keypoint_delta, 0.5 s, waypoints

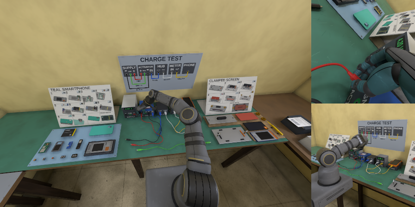R -114 641 534, 0 100 0, -99 0 -11, 6, tips 15 30 104, 22 48 105, 6 48 105. Base. Head -6 44. Camera 689, 0 69 72, 100 0 0

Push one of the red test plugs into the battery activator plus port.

R502500501493500516504500518t502527487i496486494m498487493 B500500500
